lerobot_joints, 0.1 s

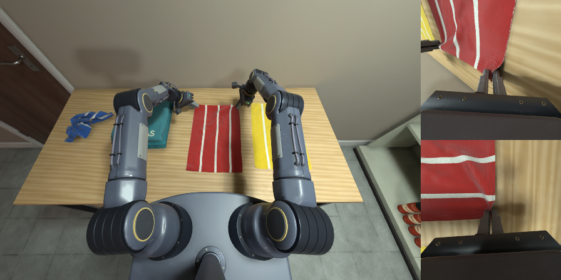R joints 4 84 -7 29 4 63 -98, 697 -160 827, 6 29 -95, 100 2 7, 4. L joints 4 82 -9 43 -141 -49 -31, 701 83 826, 23 -62 -75, 8 78 -62, 8. Torso joints 594. Base. Head 0 60. Camera 42 0 1590, 49 0 -87, 0 -100 0
{"right_j1.pos": 3.7, "right_j2.pos": 84.3, "right_j3.pos": -6.6, "right_j4.pos": 29.0, "right_j5.pos": 4.4, "right_j6.pos": 63.0, "right_j7.pos": -98.4, "right_grip.pos": 4, "left_j1.pos": 3.7, "left_j2.pos": 82.5, "left_j3.pos": -8.7, "left_j4.pos": 42.8, "left_j5.pos": -140.6, "left_j6.pos": -48.6, "left_j7.pos": -31.3, "left_grip.pos": 8, "t1.pos": 594.0, "forward.pos": 0.0, "left.pos": 0.0, "turn_left.pos": 0.0, "pan.pos": -0.1, "tilt.pos": 60.3}

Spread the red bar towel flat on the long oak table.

{"right_j1.pos": 3.7, "right_j2.pos": 84.8, "right_j3.pos": -6.6, "right_j4.pos": 27.8, "right_j5.pos": 4.4, "right_j6.pos": 63.6, "right_j7.pos": -98.3, "right_grip.pos": 23, "left_j1.pos": 3.8, "left_j2.pos": 82.7, "left_j3.pos": -8.8, "left_j4.pos": 42.3, "left_j5.pos": -140.7, "left_j6.pos": -49.2, "left_j7.pos": -31.3, "left_grip.pos": 23, "t1.pos": 594.0, "forward.pos": 0.0, "left.pos": -0.2, "turn_left.pos": 0.0, "pan.pos": 0.0, "tilt.pos": 60.3}
